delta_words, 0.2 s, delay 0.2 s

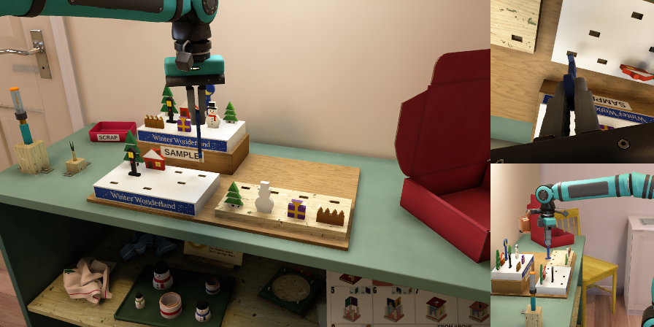R -98 280 770, 0 100 0, -99 0 -16, 7. Camera 454, 0 45 90, 100 1 0

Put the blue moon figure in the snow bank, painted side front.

R left 42 down 9 away 14 ccw 50 close 7
